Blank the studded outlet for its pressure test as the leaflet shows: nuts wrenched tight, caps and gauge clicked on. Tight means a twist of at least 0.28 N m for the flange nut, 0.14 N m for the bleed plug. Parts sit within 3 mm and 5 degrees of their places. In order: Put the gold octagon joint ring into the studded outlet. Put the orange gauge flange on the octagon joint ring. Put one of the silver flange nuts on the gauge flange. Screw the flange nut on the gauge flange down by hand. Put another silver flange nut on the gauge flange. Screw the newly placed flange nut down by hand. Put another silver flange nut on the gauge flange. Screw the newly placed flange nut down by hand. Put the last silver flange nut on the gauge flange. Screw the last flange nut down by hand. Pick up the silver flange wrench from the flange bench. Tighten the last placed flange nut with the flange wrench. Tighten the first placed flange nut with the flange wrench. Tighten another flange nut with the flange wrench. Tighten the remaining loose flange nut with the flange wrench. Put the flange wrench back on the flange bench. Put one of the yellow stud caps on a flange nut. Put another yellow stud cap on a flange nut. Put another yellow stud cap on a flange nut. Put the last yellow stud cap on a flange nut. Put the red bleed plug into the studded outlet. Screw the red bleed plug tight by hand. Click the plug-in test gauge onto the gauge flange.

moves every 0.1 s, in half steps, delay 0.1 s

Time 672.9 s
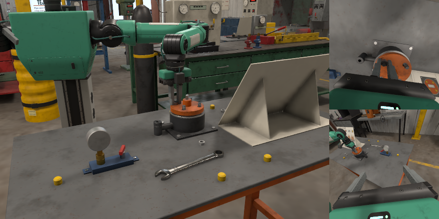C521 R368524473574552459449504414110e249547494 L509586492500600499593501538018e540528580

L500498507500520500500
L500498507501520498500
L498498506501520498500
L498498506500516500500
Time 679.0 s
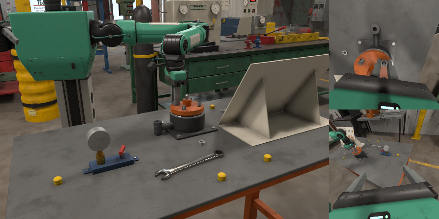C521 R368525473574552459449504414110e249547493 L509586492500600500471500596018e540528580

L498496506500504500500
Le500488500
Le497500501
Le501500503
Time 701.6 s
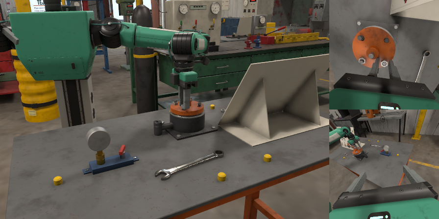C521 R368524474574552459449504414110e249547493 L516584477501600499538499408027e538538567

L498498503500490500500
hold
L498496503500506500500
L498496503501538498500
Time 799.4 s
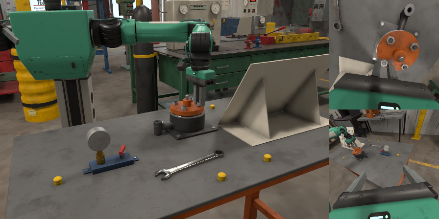C521 R368524474574552459449504414110e249547494 L530584484500600500460500592018e540526577

L498496503500616500500
L498496503501614498500
L498496503499614497500
L498496503499616497500
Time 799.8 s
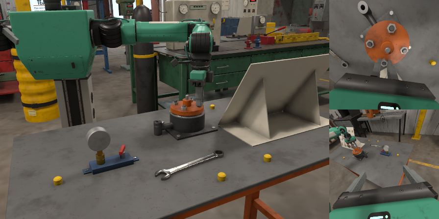C521 R368524474574552459449504414110e249547494 L530584484500600500543500590018e540526577

L498496503501616498500
L498496503501610498500
L498496503500588500500
L498496503500558500510
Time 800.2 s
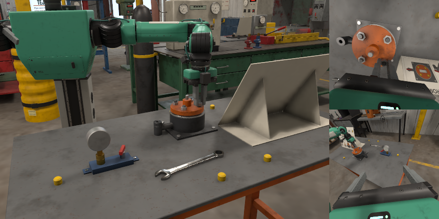C521 R368524474574552459449504414110e249547494 L530584484499600500596501530018e540526577

L498496503501530498509
hold
L497498501
hold
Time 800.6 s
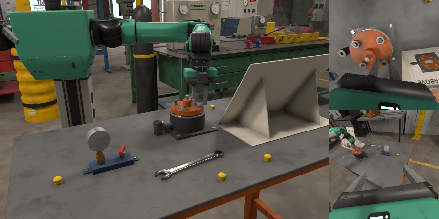C521 R368524474574552459449504414110e249547494 L530584484500600500599500511027e540526577

hold
hold
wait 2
L499498502497462501500
L499498502499422502500
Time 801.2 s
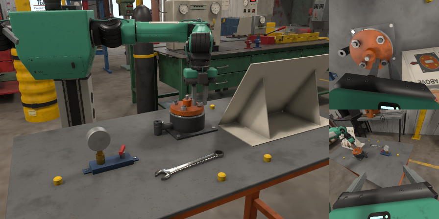C521 R368524474574552459449504414110e249547494 L530584484500600500599500514027e540526577

L498496503500400500500
L496496502500390500500
L496498502500384500500
L499498502499384502500
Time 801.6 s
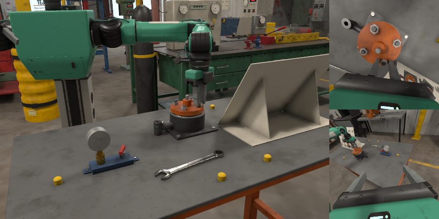C521 R368524474574552459449504414110e249547494 L530584484500600500562500578027e540526577

L499498502499384502500
L499498502499384502500
L496498502500384500500
L498496503500384500500
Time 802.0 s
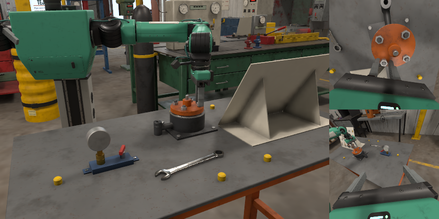C521 R368524474574552459449504414110e249547494 L530584484500600500481500598027e540526577

L498496503499386502500
L499498502499384502500
L497498501500384500500
L497498501500384500500
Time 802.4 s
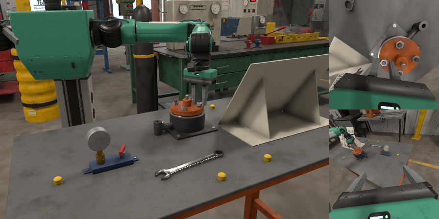C521 R368524474574552459449504414110e249547494 L530584484500600500414500550027e540526577

L499496502499384502500
L498496503499384502500
L498498503500384500500
L496498502500384500500
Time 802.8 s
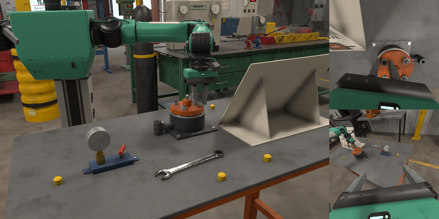C521 R368524474574552459449504414110e249547494 L530584484500600500405500468027e540527577

L497498501500384500500
L499496502499384502500
L499498502499384502500
L498498503500384500500
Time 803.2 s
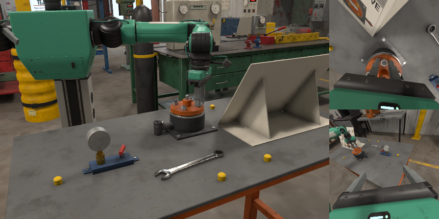C521 R368524474574552459449504414110e249547494 L530584484499600500463500407027e540527577

L496498502502384501500
L497496501501388503500
L499496502500414500500
L499496502500444500486
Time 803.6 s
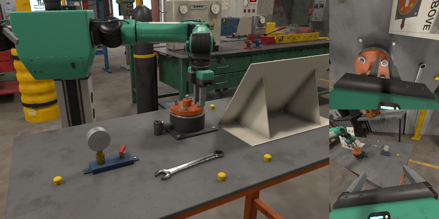C521 R368524474574552459449504414110e249547494 L530584484499600500543500410027e540527577

L496498502500472500500
L496498502500490500500
hold
L496498502500506500500
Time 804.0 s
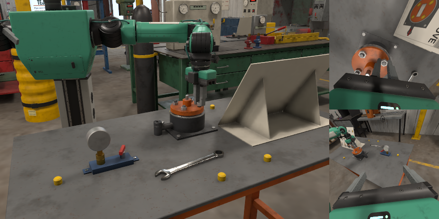C521 R368524474574552459449504414110e249547494 L530584484499600500559500419018e540527577

L496498502500538500500
L498498503500574500500
L498498503500600500500
L498498503498612499500
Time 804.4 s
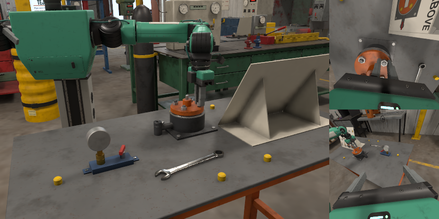C521 R368524474574552459449504414110e249547494 L530584484499600500526500403018e540527577

L496498502498616499500
L496498502499614497500
L498498503499614497500
L497498505500616500500
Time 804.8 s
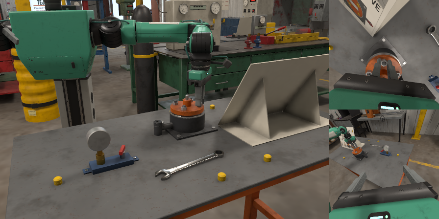C521 R368524474574552459449504414110e249547494 L530584484500600500445500416018e540527577

L497498505500618500500
L497498505501616498500
L497498505501614498500
L498498503500616500500
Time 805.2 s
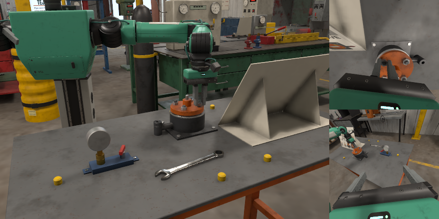C521 R368525473574552459449504414110e249547494 L530584484500600500401500487018e540527577

Re501502498 L498498503500616500500e499496497
L498498503499616497500
L498498503499620497500
L498498503499620497500
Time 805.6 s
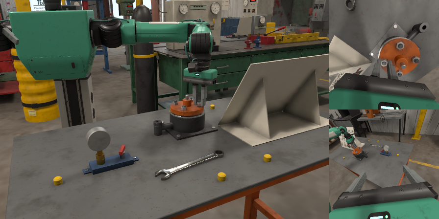C521 R368524474574552459449504414110e249547494 L530584484500600500426500567018e540527577

L498498503501616498500
L498498503501614498500
L498498503501614498500
L498498503499616497500
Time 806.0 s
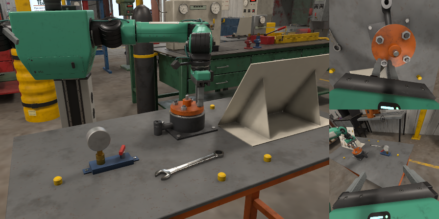C521 R368524474574552459449504414110e249547494 L530584484500600500502500600018e540526577

L498498503498616499500
L498498503500616500500
L498498503501616498500
L498498503501610498500
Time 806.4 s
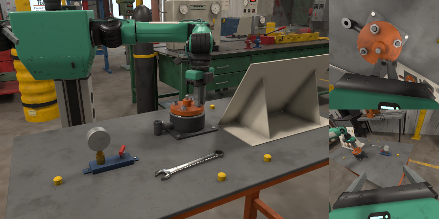C521 R368524474574552459449504414110e249547494 L530584484500600499570501572018e540526577

L498498503501588498500
L498498503501558498510
L498498503500528500509
L498498503500510500500
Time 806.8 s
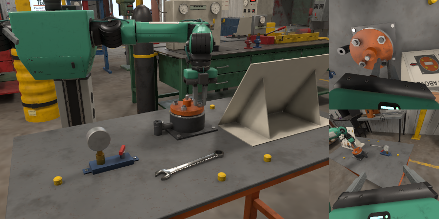C521 R368524474574552459449504414110e249547494 L530584484499600500599501513028e540526577

hold
hold
hold
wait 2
L497496501498462499500
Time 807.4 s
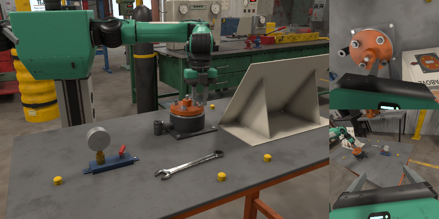C521 R368524474574552459449504414110e249547494 L530584484499600500599501511027e540526577

L497496501500422500500
L498498503500398500500
L498498503500390500500
L499498502500386500500
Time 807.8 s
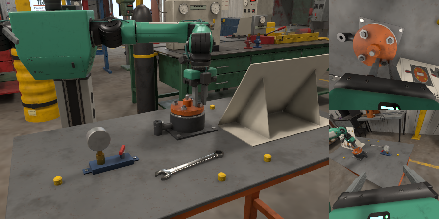C521 R368524474574552459449504414110e249547494 L530584484500600500583500555027e540527577

L499498502499384502500
L499498502499384502500
L498496503499384502500
L496496502500384500500
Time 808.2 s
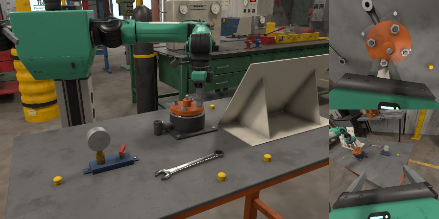C521 R368524474574552459449504414110e249547494 L530584484500600500514500599027e540527577

L497498501500384500500
L497498501499384502500
L499498502499384502500
L498496503500384500500
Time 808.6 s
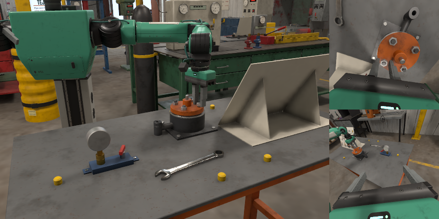C521 R368524474574552459449504414110e249547494 L530584484500600500434500575027e540527577

L498496503500384500500
L499498502500384500500
L499498502499384502500
L496498502499386502500
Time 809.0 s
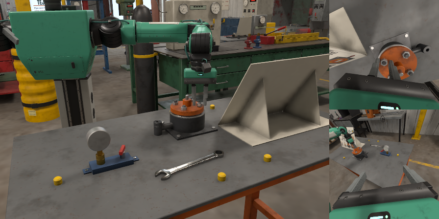C521 R368524474574552459449504414110e249547494 L530584484500600500400500509027e540527577

L496498502500386500500
L497498501500384500500
L499496502500384500500
L499496502500384500500
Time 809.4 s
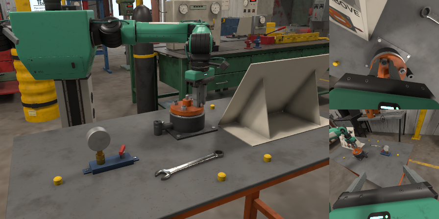C521 R368524474574552459449504414110e249547494 L530585484500600500428500431027e540527577

L498498503499384502500
L496498502499384502500e501498498
L498496503502390501500
L497498501502414501500
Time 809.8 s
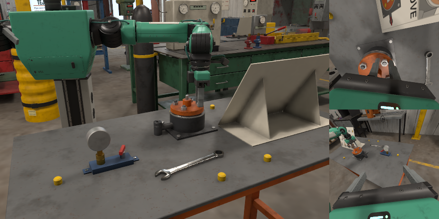C521 R368524474574552459449504414110e249547494 L530585484499600500505500400027e540527577

L497498501500442500486
L499498502500470500500
hold
hold
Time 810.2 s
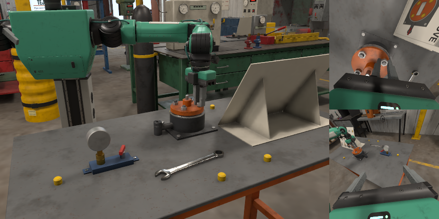C521 R368525473574553459449504414110e249547494 L530584483499600500558500419018e540527577

L498498503500506500500
L498498503500538500500
L498498503500574500500
L498498503498600499500
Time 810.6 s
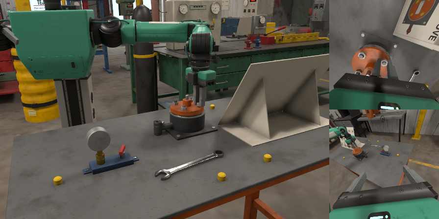C521 R368524474574552459449504414110e249547494 L530584483499600500550500413018e540527577

L498498503499610497500
L498498503499614497500
L498498503498616499500
L498498503500616500500
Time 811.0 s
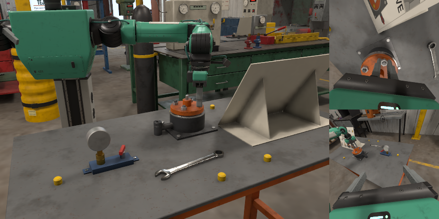C521 R368524474574552459449504414110e249547494 L530585484499600500474500403018e540527577

L498498503498614499500
L498498503498616499500
L498498503499618497500
L498498503501616498500
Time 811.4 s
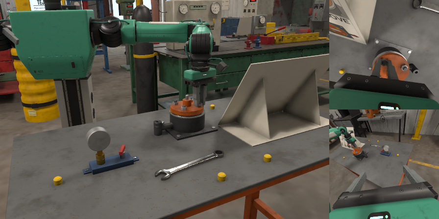C521 R368524474574552459449504414110e249547494 L530585484499600500410500457018e540527577

L498498503501616498500
L498498503501616498500
L496498502501616498500
L496498502500616500500
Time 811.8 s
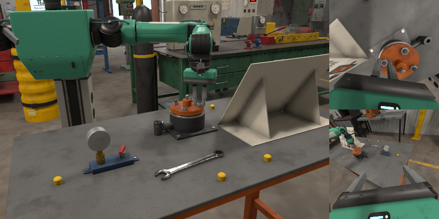C521 R368524474574552459449504414110e249547494 L530585484500600500408500540018e540527577

L496498502498616499500
L496498502498616499500
L496498502501616498500
L496498502501614498500
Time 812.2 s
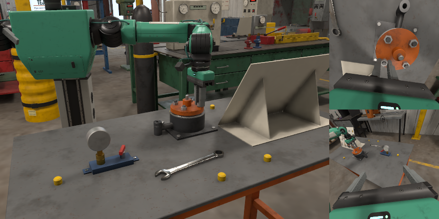C521 R368524474574552459449504414110e249547494 L530585484500600500471500596018e540527577

L496498502498616499500
L495498504498616499500
L495498504499616497500
L495498504501616498500
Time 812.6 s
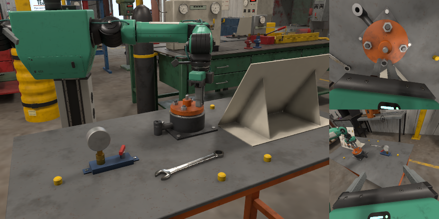C521 R368525473574552459449504414110e249547494 L530585483500600499552501585018e540527577

Re502502497 L495498504500610500500e501498496
L497498505500588500500
L497498505501564498510
L497496505501534498509
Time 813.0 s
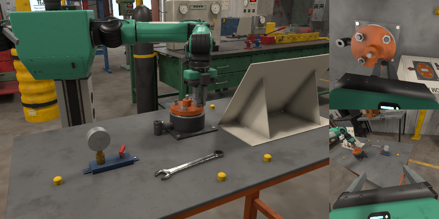C521 R368525474574553459449504414110e249547494 L530585483500600499594501533018e540526577

L496496502500510500500
L497498501
L497498501500500500500
L499498502
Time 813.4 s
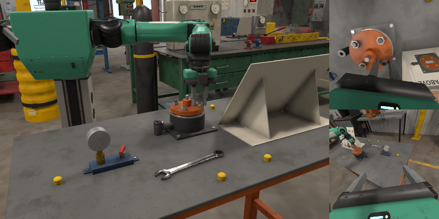C521 R368524474574552459449504414110e249547494 L530585484500600499599500511027e540526577

hold
hold
hold
L499498502500462500500
L497498501500422500500
